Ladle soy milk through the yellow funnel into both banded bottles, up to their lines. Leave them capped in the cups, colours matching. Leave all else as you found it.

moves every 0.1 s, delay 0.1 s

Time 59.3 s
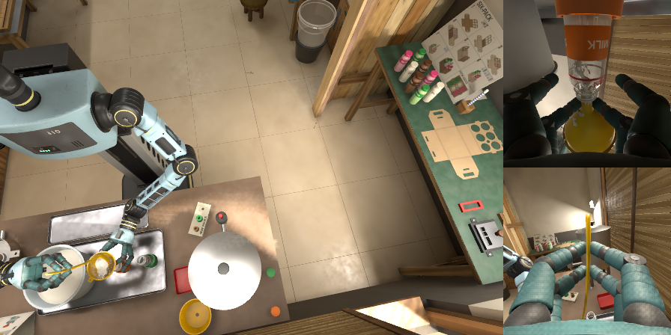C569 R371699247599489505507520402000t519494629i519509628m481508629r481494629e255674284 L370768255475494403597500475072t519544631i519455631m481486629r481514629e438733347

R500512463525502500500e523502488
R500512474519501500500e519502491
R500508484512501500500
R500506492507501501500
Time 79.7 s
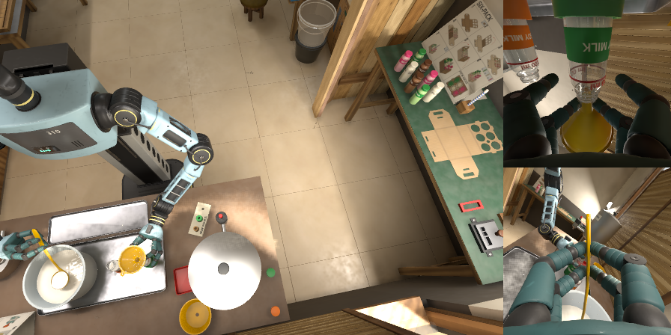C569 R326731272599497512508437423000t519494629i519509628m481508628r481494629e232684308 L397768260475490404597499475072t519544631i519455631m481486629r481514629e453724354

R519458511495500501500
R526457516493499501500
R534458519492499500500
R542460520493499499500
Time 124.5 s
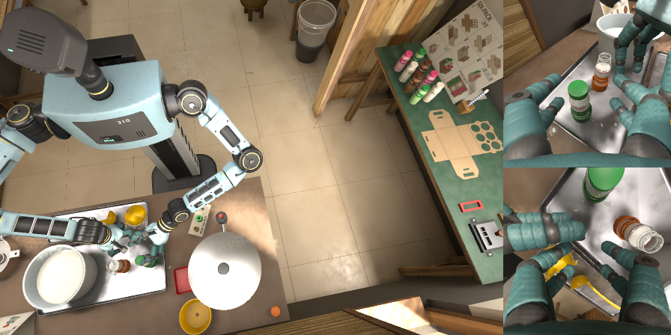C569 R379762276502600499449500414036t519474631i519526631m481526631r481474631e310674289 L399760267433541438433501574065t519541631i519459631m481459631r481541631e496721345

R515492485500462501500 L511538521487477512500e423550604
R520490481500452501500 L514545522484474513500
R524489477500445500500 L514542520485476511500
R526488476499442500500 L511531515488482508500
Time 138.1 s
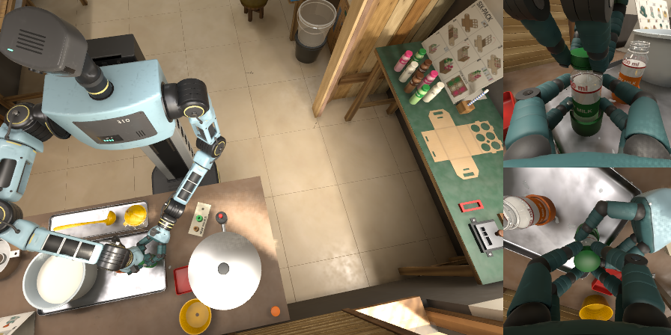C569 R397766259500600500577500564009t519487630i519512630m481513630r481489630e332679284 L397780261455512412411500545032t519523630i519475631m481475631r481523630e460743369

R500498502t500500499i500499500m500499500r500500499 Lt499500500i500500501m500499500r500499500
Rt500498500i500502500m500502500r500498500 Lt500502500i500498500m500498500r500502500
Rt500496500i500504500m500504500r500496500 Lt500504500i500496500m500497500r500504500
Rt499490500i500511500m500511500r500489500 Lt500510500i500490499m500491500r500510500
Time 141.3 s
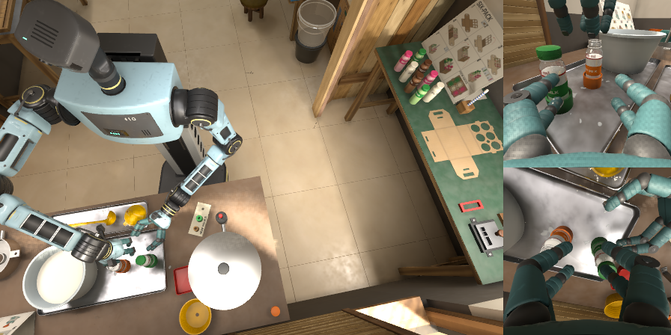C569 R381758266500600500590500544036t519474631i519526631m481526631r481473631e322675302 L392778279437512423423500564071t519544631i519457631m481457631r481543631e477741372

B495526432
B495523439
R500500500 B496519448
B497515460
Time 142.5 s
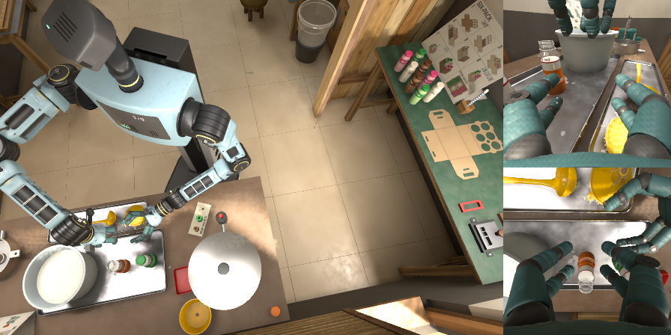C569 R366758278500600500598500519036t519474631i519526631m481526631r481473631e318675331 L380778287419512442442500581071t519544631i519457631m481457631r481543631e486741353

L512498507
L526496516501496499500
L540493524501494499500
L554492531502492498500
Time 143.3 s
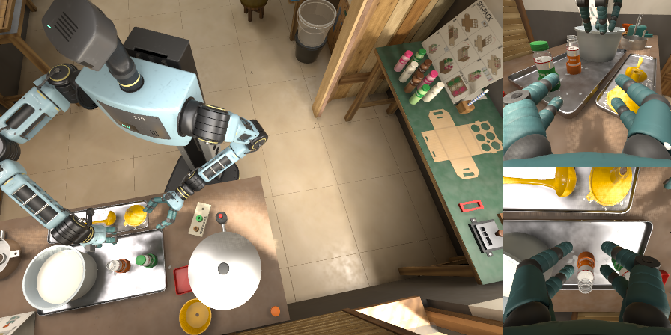C569 R366758278500600500598500519036t519474631i519526631m481526631r481473631e318675331 L405774302427517433432499574071t519544631i519457631m481457631r481543631e502732372

L568489539502490498500e545450522
L568489539501490498500e546448508
L568490537501489498500e547450490
L569492530501488498500e543454477
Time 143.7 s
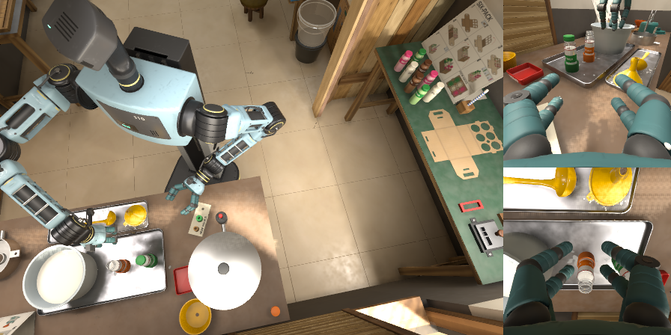C569 R366758278500600500598500519036t519474631i519526631m481526631r481473631e318675331 L428771315435521427425499566071t519544631i519457631m481457631r481543631e517715381

L570496522502486498500e538460467
L572501510502483498500e530470459
L574505501502481498500e524477454
L576507494502479498500e518483451
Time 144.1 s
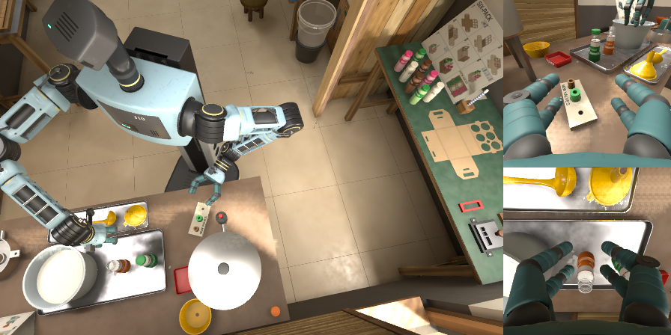C569 R366758278500600500598500519036t519474631i519526631m481526631r481473631e318675330 L452770321448524418416499554071t519544631i519457631m481457631r481543631e531701371

L577508491502479498500e513485452
L578508489502478498500e508488454
L578509488503478498500e505488459
L578508487503478498500e502490465
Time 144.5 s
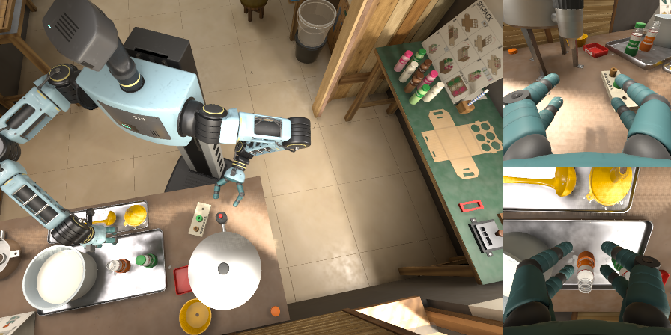C569 R366758278500600500598500519036t519474631i519526631m481526631r481473631e318675331 L478772318468528410406499533071t519544631i519457631m481457631r481543631e536695354

L577508486503479498500e501489471
L571507481502480498500e501488476
L563507473502483498500
L548506458502488499500
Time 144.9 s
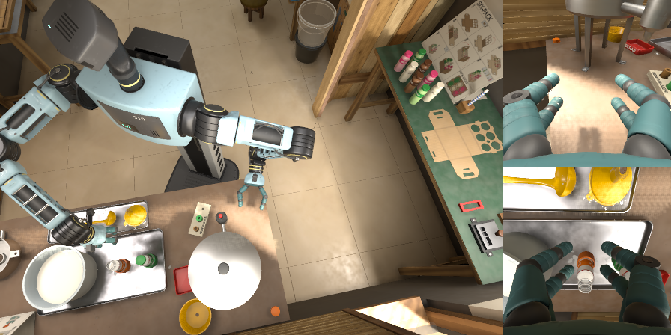C569 R366758278500600500598500519036t519474631i519526631m481526631r481473631e318675331 L503776312489532406401499512071t519544631i519457631m481457631r481543631e537691343

L535505445502492499500
L523504433503496499500
L517504426503498499500
L514504424503500500500
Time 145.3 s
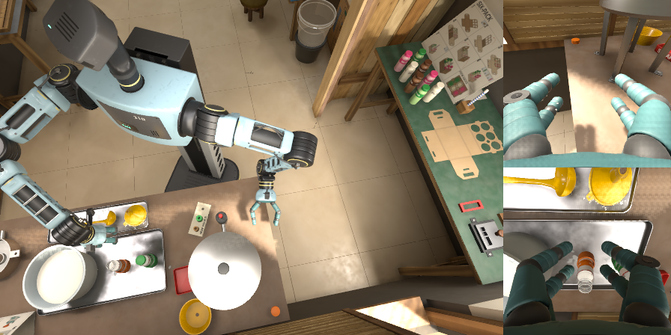C569 R366758278500600500598500519036t519474631i519526631m481526631r481473631e318675331 L515778294496535406400500504071t519544631i519457631m481457631r481543631e537687336

L513504423503500500500
L513504423503500500500
L513503423503500500500
L513503423503500500500
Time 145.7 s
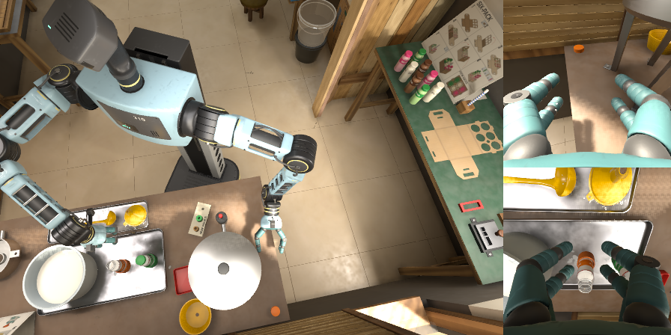C569 R366758278500600500598500519036t519474631i519526631m481526631r481473631e318675331 L519780268496538407400500504071t519544631i519457631m481457631r481543631e536685332

L512503424503501499500
L511503428503501499500
L511502436
L508502453503500500500
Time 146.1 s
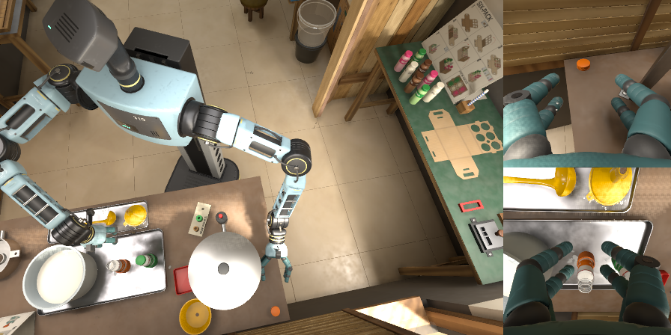C569 R366758278500600500598500519036t519474631i519526631m481526631r481473631e318675331 L523782242495540409400500505071t519544631i519457631m481457631r481543631e534693332

L506501469
L503500485
L501499494
hold
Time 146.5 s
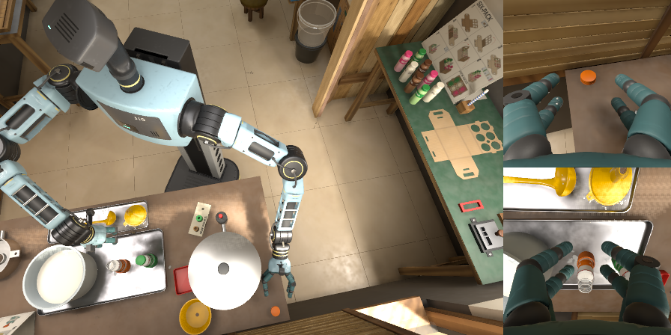C569 R366758277500600500598500519036t519474631i519526631m481526631r481473631e318675331 L525782232495542410400500505071t519544631i519457631m481457631r481543631e531700331

hold
hold
hold
hold
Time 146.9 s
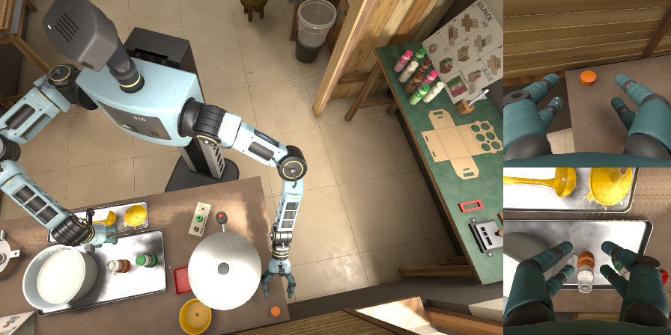C569 R366758278500600500598500519036t519474631i519526631m481526631r481473631e318675331 L525782231495542410400500505071t519544631i519457631m481457631r481543631e531700331

L499498501
hold
hold
hold
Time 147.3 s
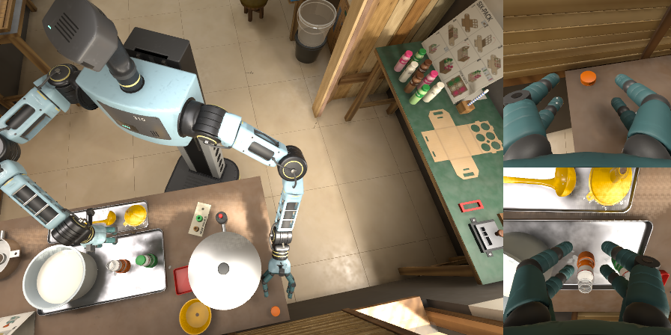C569 R366758278500600500598500519036t519474631i519526631m481526631r481473631e318675331 L525782231495542410400500505071t519544631i519457631m481457631r481543631e531700331

L498499499t500494500i500505500m500505500r500494500
L497500494
L497504485t500495500
L497507476499500499500t500495500i500505500m500505500r500495500
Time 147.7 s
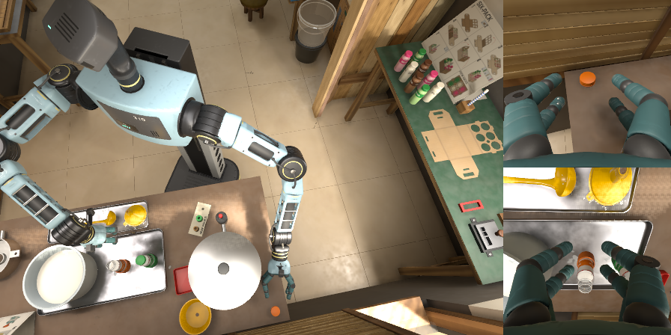C569 R366758278500600500598500519036t519474631i519526631m481526631r481473631e318675331 L525783230495542410400500505062t519539631i519460631m481461631r481539631e531701331

L496511469t500495500i500505500m500505500r500495500
L496513466t500495500i500505500m500505500r500495500
L496513468500500500500t500495500i500505500m500505500r500495500
L496512471t500495500i500505500m500505500r500495500
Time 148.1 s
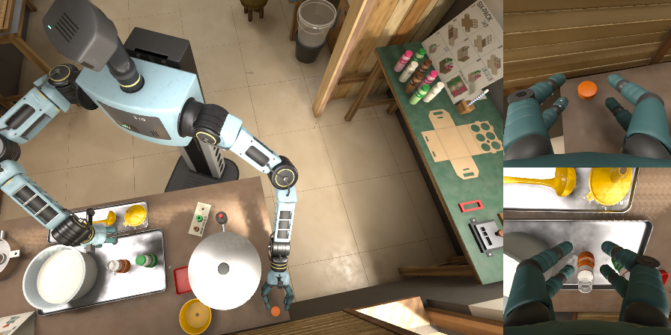C569 R366758278500600500598500519036t519474631i519526631m481526631r481473631e318675331 L524787220495542409400500505051t519533631i519465631m481466631r481534631e524709326

L497508479t500495500i500505500m500505500r500495500
L498504486t500495500i500505500m500505500r500495500
Lt500495500i500505500m500505500r500495500
Lt500495500i500505500m500506500r500495500
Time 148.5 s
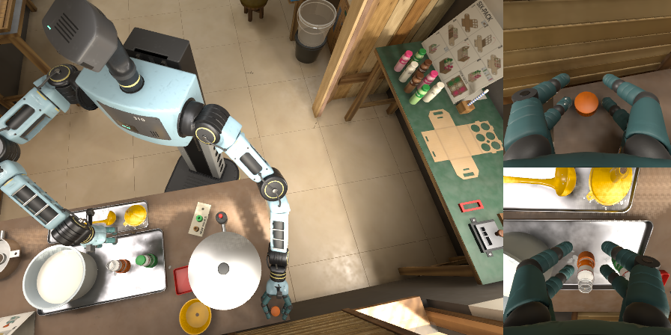C569 R366758277500600500598500519036t519474631i519526631m481526631r481473631e318675331 L523790212495542409400500505040t519527631i519471631m481471631r481528631e516714318

Lt500495500i500506500m500506500r500495500
Lt500495500i500506500m500506500r500495500
Lt500496500i500506500m500506500r500495500
Lt500496500i500506500m500500499r500501500
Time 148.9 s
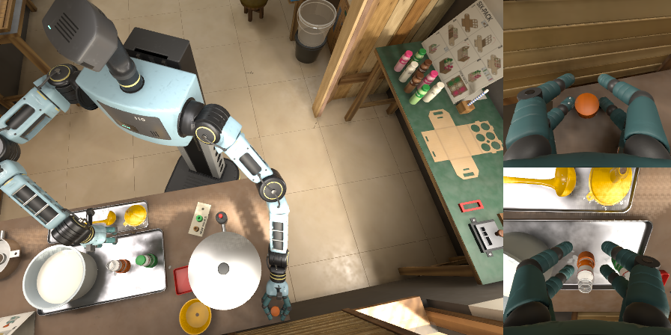C569 R366758278500600500598500519036t519474631i519526631m481526631r481473631e318675331 L523790212495542409400500505027t519521631i519477631m481476632r481524631e515714317

Lt500496500i500506500m500500499r500501500
Lt500496500i500506499
Lt500496500i500506500
Lt500496500i500505500
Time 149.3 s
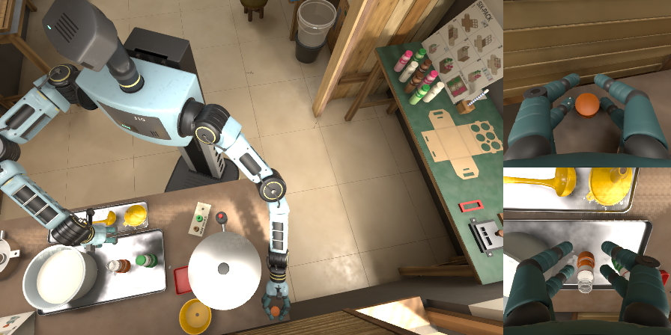C569 R366758278500600500598500519036t519474631i519526631m481526631r481473631e318675331 L523790212495542409400500505016t519516631i519484631m481476631r481526631e515714317

L499495501t500496500i500505500
L500491502t500496500i500505500
L502483506500501500500t500496500i500505500
L505476513500503500500t500495500i500505500
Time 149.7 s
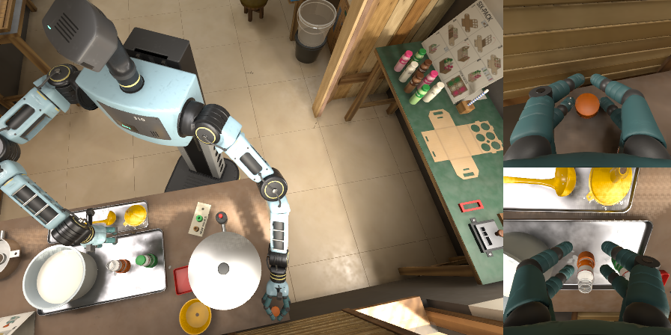C569 R366758277500600500598500519036t519474631i519526631m481526631r481473631e318675331 L524788212495542409400500505005t519511631i519490631m481476631r481526631e516714317

L509472527500505500500t500495500i500505500
L512472542500507500500t500495500i500504500
L509475557500507500500t500499499i500504498m500504499r500494499
L504478566500506500500t500499498i500505497m500505499r500493498
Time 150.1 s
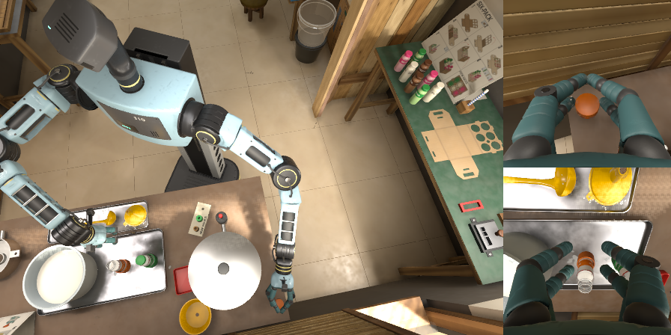C569 R366758278500600500598500519036t519474631i519526631m481526631r481473631e318675331 L527780221491542410401500510000t519507631i519493632m481476631r481526631e526705324

L498480572m500505499
L493482574t500497499i500505498m500507499r500494499
L490484574r500494499
L487487573500499500500
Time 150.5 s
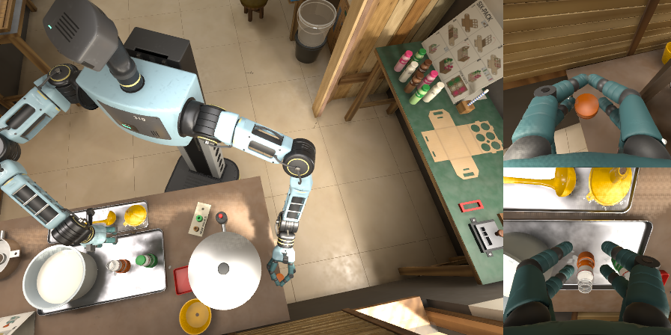C569 R366758278500600500598500519036t519474631i519526631m481526631r481473631e318675331 L526774244487542410401500515000t519507630i519495631m481476631r481524631e535684328

L481492571499496500500
L474497568499493500500t500497499
L468502561499492500500
L467505553500491500500
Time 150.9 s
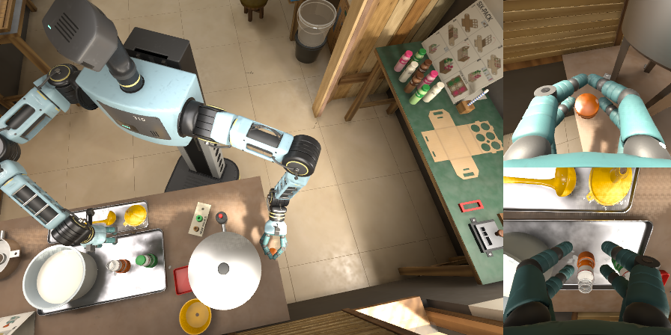C569 R366758278500600500598500519036t519474631i519526631m481526631r481473631e318675331 L519772267491542410400500510000t519507631i519494631m481477631r481524631e535673325

L473506540500493500500
L481504527500495500500
hold
L495500507
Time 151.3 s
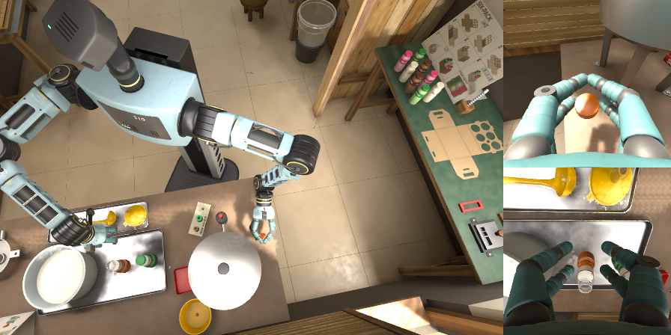C569 R366758278500600500598500519036t519474631i519526631m481526631r481473631e318675331 L511773280498542409400501502000t519507631i519494631m481477631r481524631e535677327

hold
Li500504498
Lt500498499
hold
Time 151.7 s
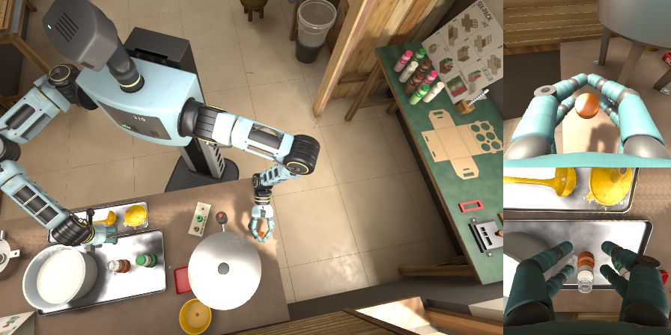C569 R366758278500600500598500519036t519474631i519526631m481526631r481473631e318675331 L510773281499542409400501502000t519507631i519494631m481477631r481524631e536678328

B500499502
B502493510
B505483524
B508473540
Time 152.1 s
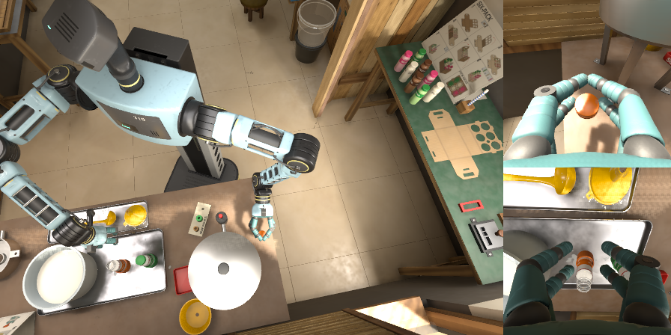C569 R367758277500600500598500521036t519474631i519526631m481526631r481473631e318675330 L511774283500542409400500500000t519507631i519494631m481477631r481524631e535678329

B511465552
B513459562
B514455568
B515453572
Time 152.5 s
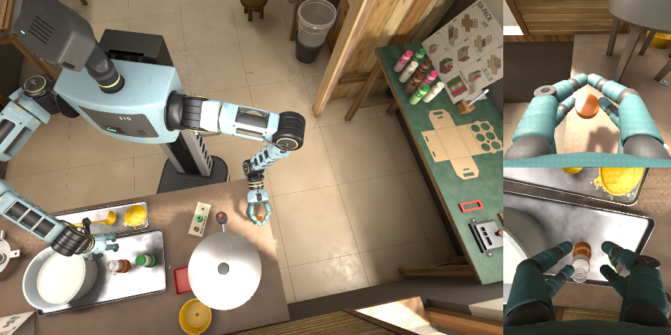C569 R368758269500600500593500537036t519474631i519526631m481526631r481473631e312675315 L509773299516542411401501483000t519507631i519494631m481477631r481524631e527678347

B516453571
B515455567
Lt500498499 B512461559
B510468548
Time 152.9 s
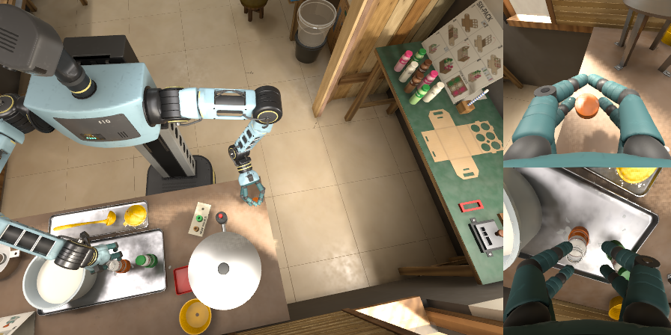C569 R373758259500600500583500556036t519474631i519526631m481526631r481473631e309675292 L505773318534542416407501463000t519507631i519494631m481477631r481524631e512678369

B507477535
Li500503498 B504486521
hold
hold
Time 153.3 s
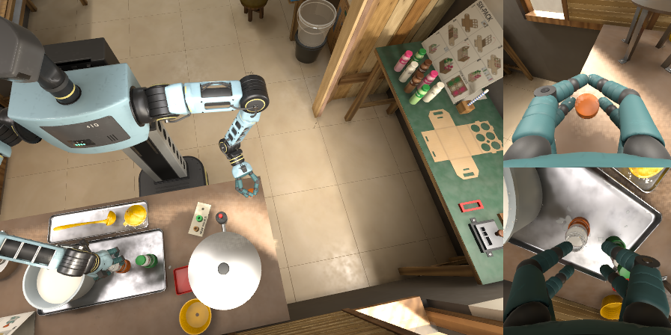C569 R375758256500600500577500563036t519474631i519526631m481526631r481473631e308675280 L501773326542542420411501454000t519507630i519494630m481477631r481524631e502678380

hold
hold
hold
L498499500
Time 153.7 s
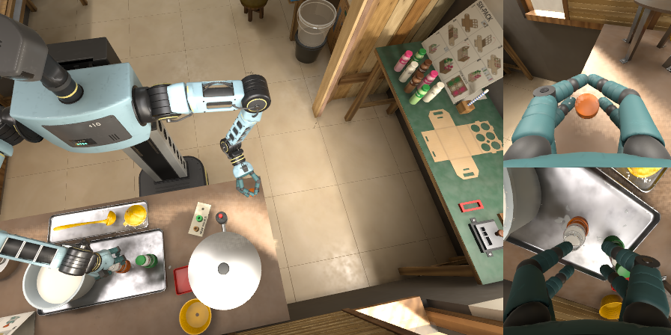C569 R376758256500600500577500563036t519474631i519526631m481526631r481473631e308675280 L502774327541542419411500455000t519507630i519494630m481477631r481524631e502678380

hold
hold
hold
hold
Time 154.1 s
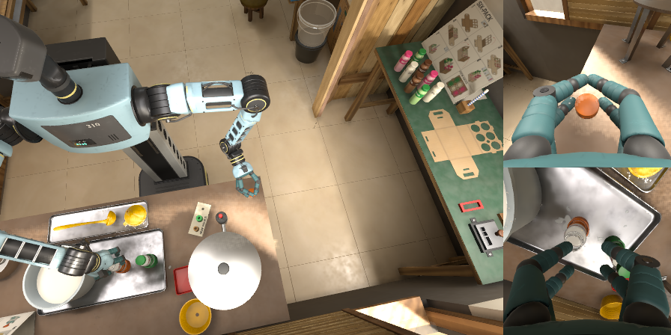C569 R376758256500600500578500563036t519474631i519526631m481526631r481473631e308675280 L502774326541542419411500455000t519507630i519494630m481477631r481524631e502678380

hold
hold
hold
hold
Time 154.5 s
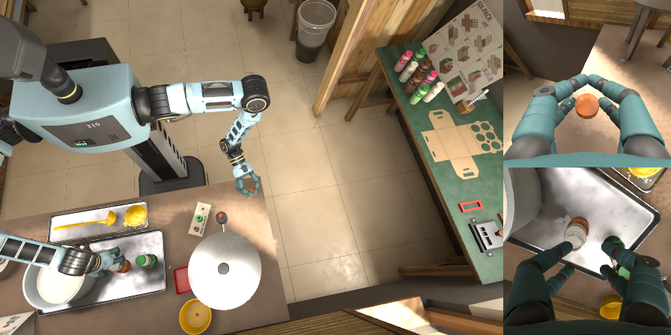C569 R375758256500600500578500563036t519474631i519526631m481526631r481473631e308675280 L502774326541542419411501455000t519507630i519494630m481477631r481524631e501678380

hold
hold
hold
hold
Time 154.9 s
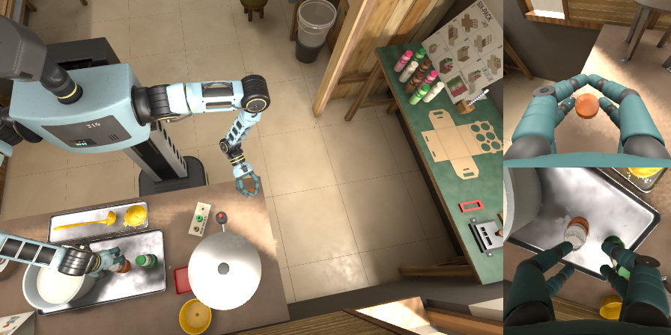C569 R376758256500600500578500563036t519474631i519526631m481526631r481473631e308675280 L502774326541542419411500455000t519507630i519494630m481477631r481524631e501678380

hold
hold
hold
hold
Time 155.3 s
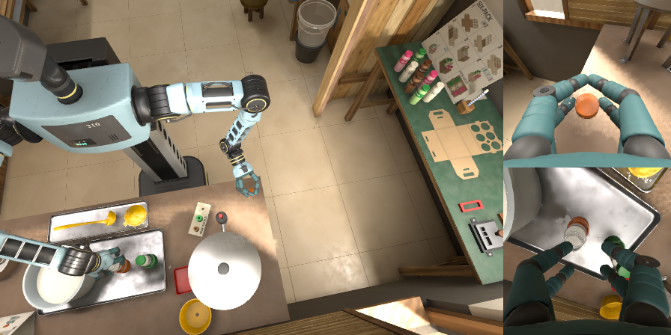C569 R376758256500600500578500563036t519474631i519526631m481526631r481473631e308675280 L502774326541542419411501455000t519507630i519494630m481477631r481524631e501678380

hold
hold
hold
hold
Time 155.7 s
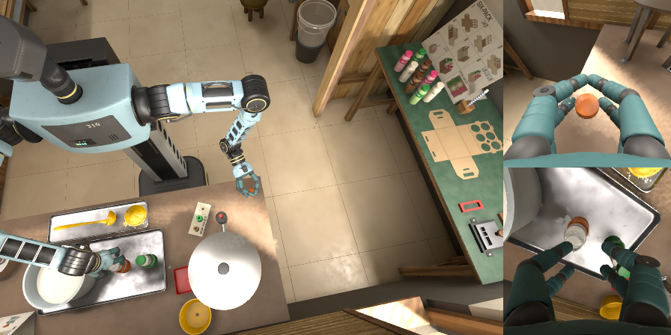C569 R376758256500600500578500563036t519474631i519526631m481526631r481473631e308675280 L502774326541542419411501455000t519507630i519494630m481477631r481524631e501678380

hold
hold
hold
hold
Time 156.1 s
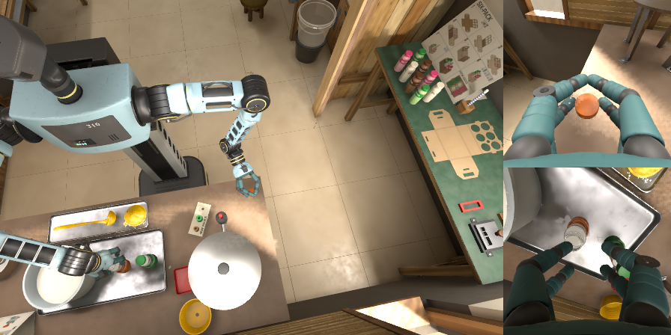C569 R376758256500600500578500563036t519474631i519526631m481526631r481473631e308675280 L502774326541542419411501455000t519507630i519494630m481477631r481524631e501678380

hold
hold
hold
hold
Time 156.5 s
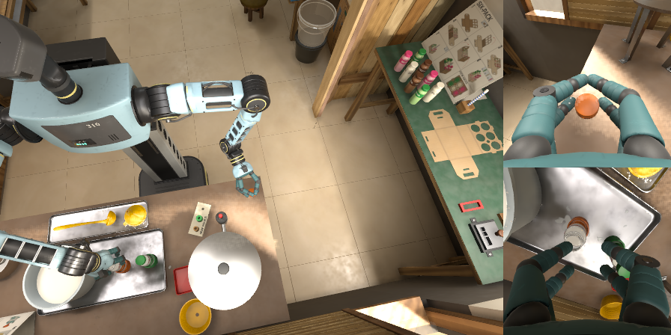C569 R376758256500600500578500563036t519474631i519526631m481526631r481473631e308675280 L502774326541542419411501455000t519507630i519494630m481477631r481524631e501678380

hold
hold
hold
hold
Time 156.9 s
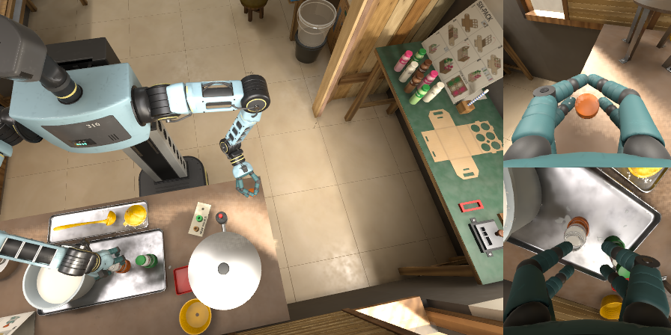C569 R376758256500600500578500563036t519474631i519526631m481526631r481473631e308675280 L502774326541542419411501455000t519507630i519494630m481477631r481524631e501678380

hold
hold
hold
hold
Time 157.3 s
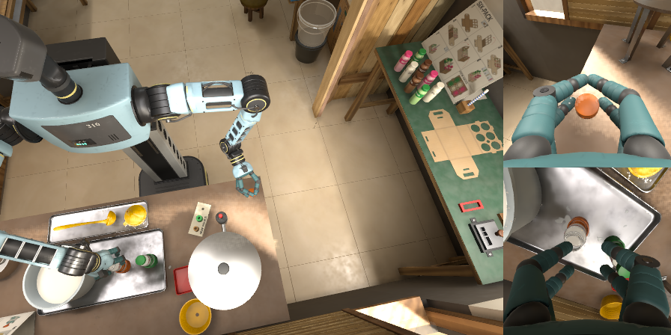C569 R376758256500600500578500563036t519474631i519526631m481526631r481473631e308675280 L502774326541542419411501455000t519507630i519494630m481477631r481524631e501678380

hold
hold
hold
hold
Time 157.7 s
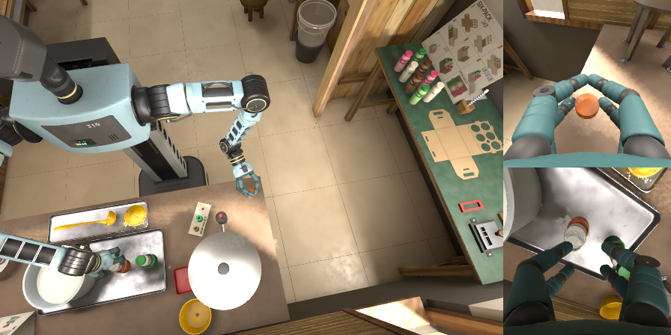C569 R376758256500600500578500563036t519474631i519526631m481526631r481473631e308675280 L502774326541542419411501455000t519507630i519494630m481477631r481524631e501678380

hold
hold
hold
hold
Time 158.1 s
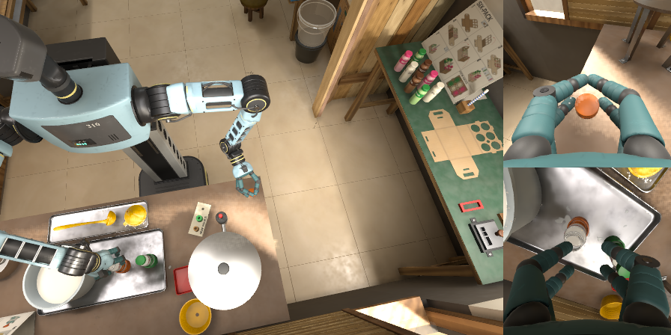C569 R376758256500600500578500563036t519474631i519526631m481526631r481473631e308675280 L502774326541542419411501455000t519507630i519494630m481477631r481524631e501678380

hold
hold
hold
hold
